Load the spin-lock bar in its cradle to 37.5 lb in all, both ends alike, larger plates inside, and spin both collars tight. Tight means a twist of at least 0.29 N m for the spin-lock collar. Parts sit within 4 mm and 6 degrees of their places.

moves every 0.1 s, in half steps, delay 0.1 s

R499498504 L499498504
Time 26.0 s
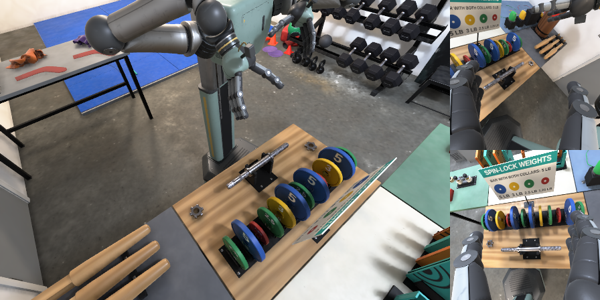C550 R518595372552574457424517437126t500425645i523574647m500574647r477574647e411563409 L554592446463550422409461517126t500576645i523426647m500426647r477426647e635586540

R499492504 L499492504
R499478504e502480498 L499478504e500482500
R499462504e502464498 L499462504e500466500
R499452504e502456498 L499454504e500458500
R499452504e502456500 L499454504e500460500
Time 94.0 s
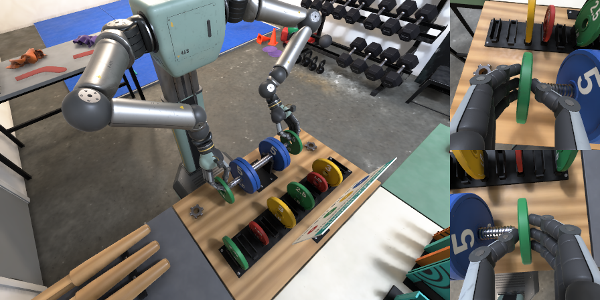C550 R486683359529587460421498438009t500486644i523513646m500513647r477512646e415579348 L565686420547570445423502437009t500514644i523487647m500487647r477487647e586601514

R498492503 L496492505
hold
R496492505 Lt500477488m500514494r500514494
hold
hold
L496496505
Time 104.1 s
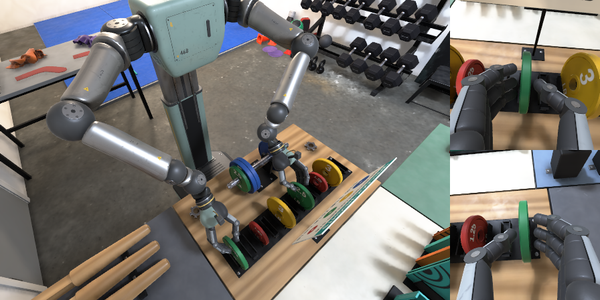C550 R495687304545569443422500438023t500479645i523520646m500520646r477520647e400587349 L562688357549562438422500438023t500521644i523480646m500481647r477481647e569602457

R508512493t500506500i500496500m500495500r500495500 L510512490t500496500i500504500m500505500r500505500
R502504497t500505500i500496500m500495500r500495500 L506504499t500496500i500504500m500505500r500505500
Rt500501500i500496500m500495500r500495500 Lt500496500i500504500m500505500r500505500
Ri500496500m500495500r500498500 Lt500499501i500505500m500505500r500505500
Ri500496500m500501500r500501500 Lt500501500m500501499r500501499
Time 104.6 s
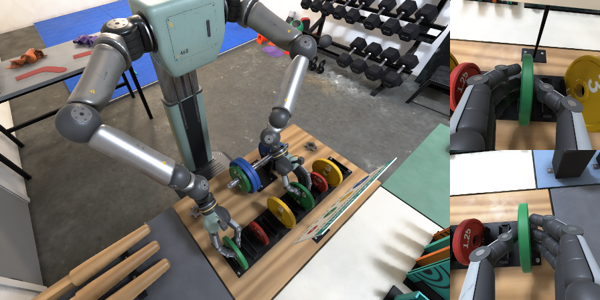C550 R496690302545569443422500438012t500484646i523515646m500514647r477514647e404589348 L564691355549561438422500438012t500517645i523486646m500487647r477487647e567603455

R502498501i500495500 Li500505500m500500499r500500499
Rt500506498i500499499m500497499r500497499 Lt500494498i500502499m500504499r500504499
Rt500515493i500494497m500491497r500491497 L499498502t500484494i500505497m500509497r500509497
R500494503t500523489i500489495m500486495r500487495 L499496502t500476489i500510495m500513495r500513495
R500486503t500525487i500487494m500486494r500486494 L499486502t500475488i500512495m500514494r500514494
R501472506i500487495 L499474504m500515494
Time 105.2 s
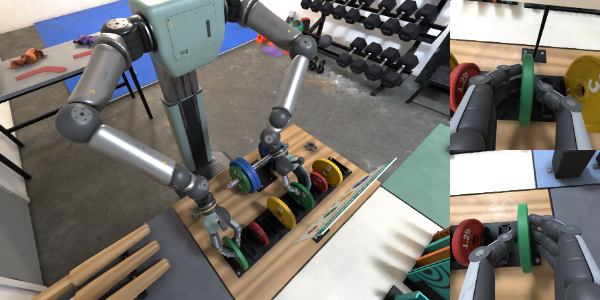C550 R496690302545569443422500438010t500485645i523513646m500513646r477513646e404589348 L564691354549562438422500438010t500516645i523488646m500488647r477488647e567603455

R500452513 L503452512t500477488r500515494
R497436526 L507432526
R490436551r500487495 L514430552500498500500r500514494
R488446570 L518430576502498501500
R487460577498502499500 L524436586502500501500
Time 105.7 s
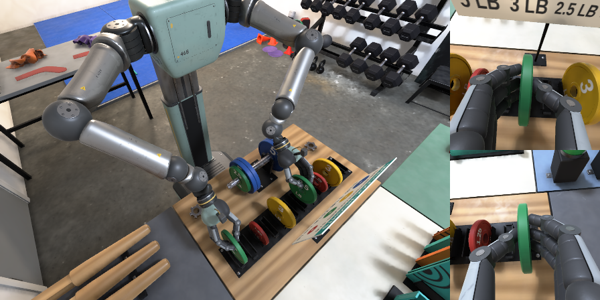C550 R495680308545569443422500438009t500486645i523512646m500512646r477512646e397583349 L566679362549563439422501438009t500515644i523488646m500489647r477489647e576596465

R487470577 L525444584502500501500
R488478575 L525454584502498501500
R488484572 L521462586502498501500
R486492576e506500499 L514480591502500501500
R485498580499500502500 L508498596503500502500
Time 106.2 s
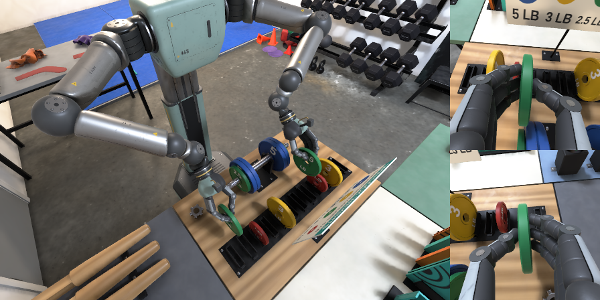C550 R492675328545568442421500438009t500486645i523513646m500512646r477512646e394583349 L572668384548565441422501437009t500515644i523488646m500489647r477489647e586590486

R486504576 L508512599
R488510570 L512518594502498501500
R488516567 L508530589503498500500
R487518564 L493538579
R486524563500502500500 L471546569502500501500
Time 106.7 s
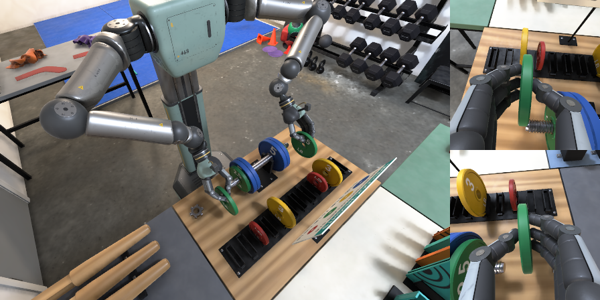C550 R489678345544569442421499438009t500486645i523512646m500512646r477512647e397587349 L575674407548567443423501437009t500515644i523488646m500489647r477489647e589589503

R486526563 L455546556
R487520551 L456534539502500501500
R491510534498500499500 L470520525
R493502518t500523488i500487494m500486494 L482508513
hold
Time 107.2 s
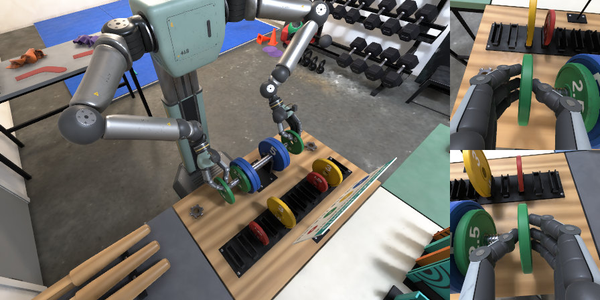C550 R487685359543569442421499439009t500486645i523513646m500512646r477512647e405591349 L566685420547569445422502437009t500515644i523488646m500489647r477489647e588591504

hold
hold
hold
hold
hold
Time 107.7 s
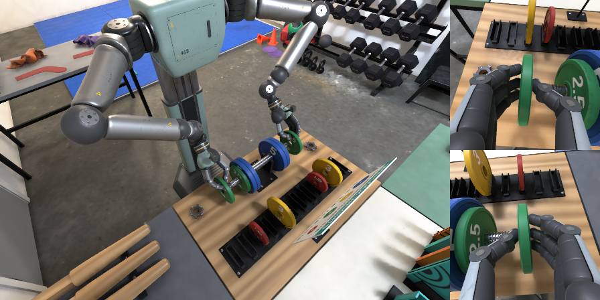C550 R487685359544569442421499439009t500485645i523512646m500512646r477512647e406591349 L566686420547569444422502437009t500515644i523488646m500489647r477489647e588591503

R495494503 Lt500478489m500516492r500515493
hold
hold
hold
R496494505 L493494505
R501492506 L489492501
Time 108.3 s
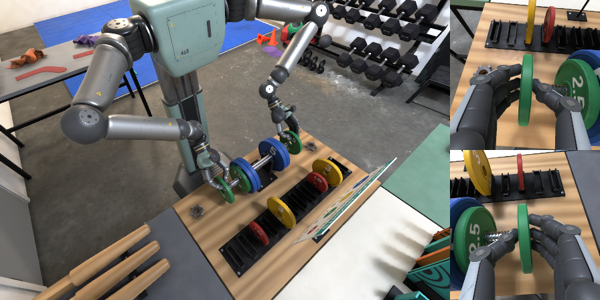C550 R486685359544569442421499439009t500485645i523512646m500512646r477512647e406591349 L566686420547569444422502437009t500515644i523488646m500489647r477489647e588591504

R502492507 L486492499
R504492508 L486492499
R504492508 L487494500501500498500
R504492508 L488494498
R504492508 L488494498
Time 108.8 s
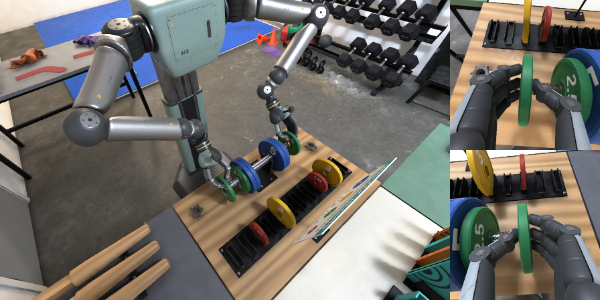C550 R488685360544569442421499439009t500485645i523512646m500512646r477512647e405594349 L564686419547569445422503437009t500515644i523488646m500489647r477489647e588593502

R505494509 L488494498
R504494511 L488494498
R504494511 L488494498
R504492508 L490492500
hold
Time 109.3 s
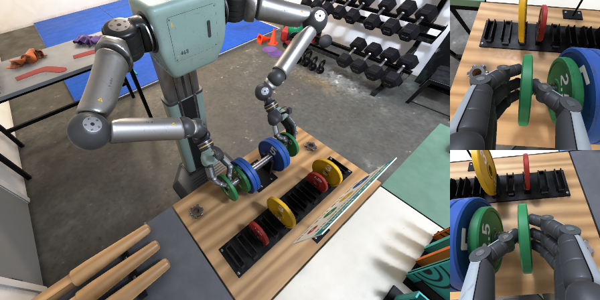C550 R490685362544569442421499439009t500485645i523512646m500512646r477512647e405598350 L561686417547569445422503437009t500515644i523488646m500489647r477489647e587596501

hold
hold
L496494505
R499498504t500512495i500493497m500493497r500493497 L496500502497500500500t500489496i500506498m500508497r500508497
R502498507501498498500t500501500i500499500m500499500r500499500 L493498499498502503500t500501500i500501500m500501500r500501500
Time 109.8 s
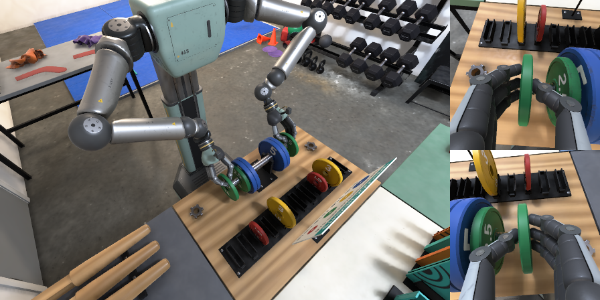C550 R491685362544569442421499439009t500485645i523512646m500512646r477512647e405599350 L561686417547569445423503437009t500515644i523488646m500489647r477489647e587596501

R504496511507492495500t500499500i500501500m500501500r500501500e515462494 L490496500497508507500i500499500m500499500r500499500
R503496512510486490500e526426487 L489496501494514511500
R501498511513482490500t500499499i500500499m500500499r500500499e520422488 L490496503490518515500t500500499i500499499m500500499r500500499
R501498508516478487500i500500499m500500499r500500499e491448495 L490496503489522520500t500501499m500500499r500500499e505490558
R501494508518476484500t500499499e453478501 L489494504488524524500i500500499e500510587
